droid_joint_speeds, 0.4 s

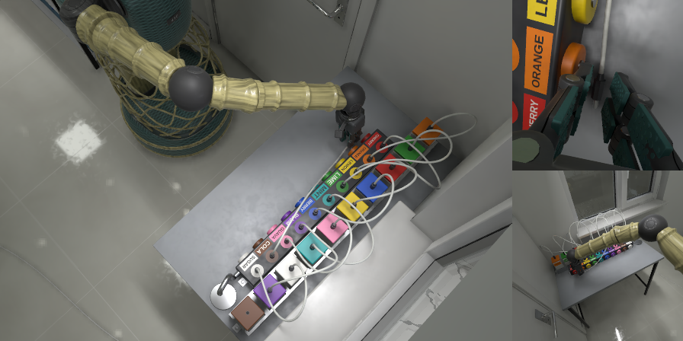R joints 111 4 52 74 112 59 157, 892 108 62, 20 -2 -98, -97 11 -20, 22. Torso joints 564. Base. Camera 1115 -548 1630, -23 22 -95, 74 67 -2

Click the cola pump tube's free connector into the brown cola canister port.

[-0.02, -0.01, -0.05, 0.04, -0.07, -0.09, 0.06, 0.80, 0.000, 0.000, 0.000, 0.000]
